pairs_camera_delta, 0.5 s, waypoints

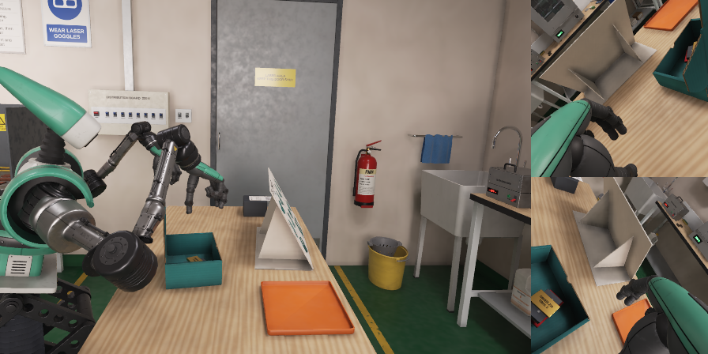R -167 80 1073, -4 98 19, 72 -11 68, 84, tips 15 -3 124, 24 96 125, 6 96 125, -10 40 66, -22 39 60. L -385 14 1502, -4 98 19, -98 -7 17, 40, tips 16 -19 124, 23 -74 125, 6 -74 125, -10 -41 66, -22 -39 59. Base. Camera 546, 3 -98 -20

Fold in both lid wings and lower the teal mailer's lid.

R: position x=+0 y=+0 z=+0 rotation rx=+0.0 ry=+0.0 rz=-0.1 thumb thumb_x=+0 thumb_y=+0 thumb_z=+0 index index_x=+0 index_y=-1 index_z=+0 middle middle_x=+0 middle_y=+0 middle_z=+0 little little_x=+0 little_y=+0 little_z=+0 | L: position x=+0 y=+0 z=+0 grip=+1 thumb thumb_x=+0 thumb_y=+1 thumb_z=+0 index index_x=+0 index_y=+0 index_z=+0 middle middle_x=+0 middle_y=+0 middle_z=+0 ring ring_x=+0 ring_y=+0 ring_z=+0 little little_x=+0 little_y=+1 little_z=+0 | base forward=-20 left=+70 turn_left=-13.2
